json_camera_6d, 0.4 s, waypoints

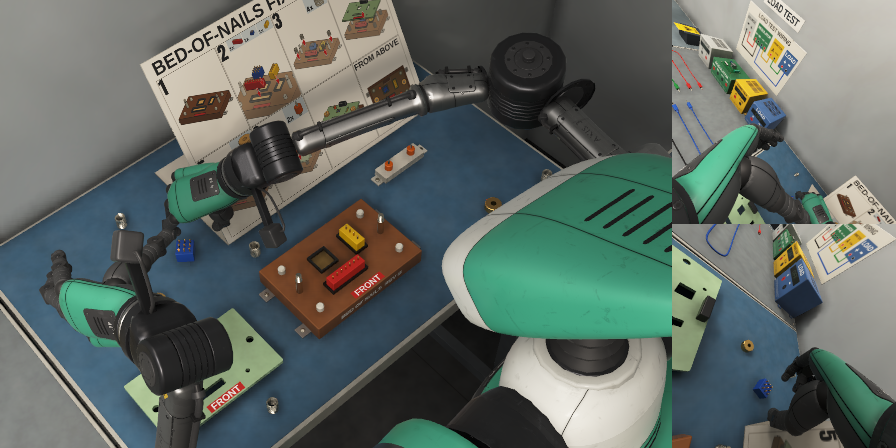R -198 5 1356, -12 34 93, -97 13 -18, 27, tips 15 17 125, 15 76 126, 6 44 74, -10 40 66, -21 39 60. L -231 28 984, 1 -49 87, 96 -23 -14, 96, tips 15 12 123, 21 -106 124, 4 -106 125, -13 -107 122, -28 -104 102. Camera 1156, -1 -61 -80
{"right": {"position": [-0.198, 0.005, 1.356], "rotation": [0.185, 0.930, -0.316, -0.975, 0.133, -0.179], "gripper": 0.027, "thumb": [0.015, 0.017, 0.125], "index": [0.015, 0.076, 0.126], "middle": [0.006, 0.044, 0.074], "ring": [-0.010, 0.040, 0.066], "little": [-0.021, 0.039, 0.060]}, "left": {"position": [-0.231, 0.028, 0.984], "rotation": [-0.265, -0.844, -0.466, 0.964, -0.228, -0.135], "gripper": 0.096, "thumb": [0.015, 0.012, 0.123], "index": [0.021, -0.106, 0.124], "middle": [0.004, -0.106, 0.125], "ring": [-0.013, -0.107, 0.122], "little": [-0.028, -0.104, 0.102]}}

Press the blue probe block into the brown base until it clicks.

{"right": {"position": [-0.223, 0.015, 1.375], "rotation": [0.040, 0.943, -0.330, -0.998, 0.022, -0.060], "gripper": 0.027, "thumb": [0.015, 0.017, 0.125], "index": [0.015, 0.076, 0.126], "middle": [0.006, 0.044, 0.074], "ring": [-0.010, 0.040, 0.066], "little": [-0.021, 0.040, 0.059]}, "left": {"position": [-0.231, 0.029, 0.984], "rotation": [-0.258, -0.846, -0.467, 0.966, -0.223, -0.130], "gripper": 0.096, "thumb": [0.015, 0.012, 0.123], "index": [0.021, -0.106, 0.124], "middle": [0.004, -0.106, 0.125], "ring": [-0.013, -0.107, 0.122], "little": [-0.028, -0.104, 0.102]}}
